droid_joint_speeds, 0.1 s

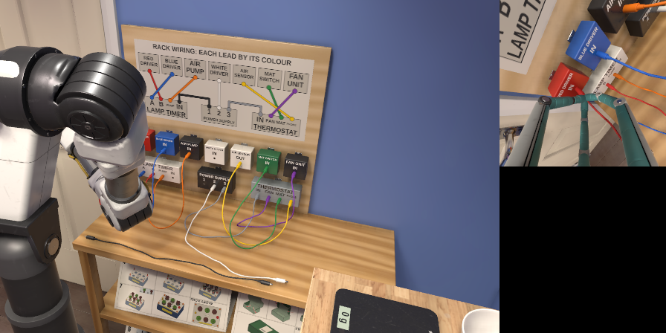R joints 25 -8 -48 77 -28 -72 -121, 687 79 953, 75 -8 -65, -65 7 -76, 0, tips 0 2 197, 4 7 201, -4 7 200. Torso joints 514. Base. Camera -521 -507 1629, 86 12 -50, 17 -99 4

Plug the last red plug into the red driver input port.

[-0.06, 0.01, -0.02, 0.10, -0.03, -0.05, 0.00, 0.97, 0.000, -0.167, 0.030, 0.176, 0.100, 0.050, -0.175, 0.105, 0.045, 0.000, 0.000, 0.000, 0.00]
